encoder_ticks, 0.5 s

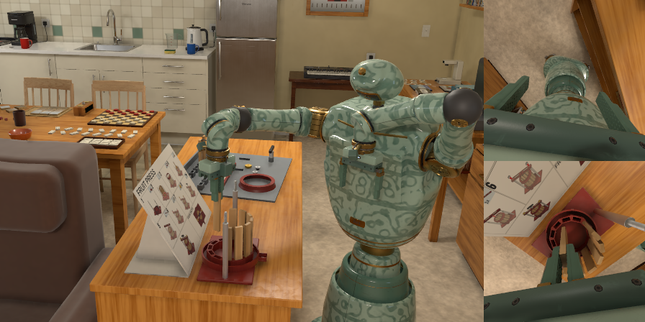R joints 109 28 -86 68 -130 123 81, 615 -204 207, 0 -1 -100, -99 -10 0, 9. L joints 147 24 -105 136 148 -79 121, 288 73 226, 0 0 -100, 0 -100 0, 110. Torso joints 249. Base. Camera 1534 828 832, -66 -67 -35, -72 70 2
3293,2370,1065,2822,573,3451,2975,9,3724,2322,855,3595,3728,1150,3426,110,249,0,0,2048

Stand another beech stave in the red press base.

3250,2206,1059,2597,575,3376,2910,0,3724,2323,855,3595,3727,1151,3426,110,249,0,0,2048
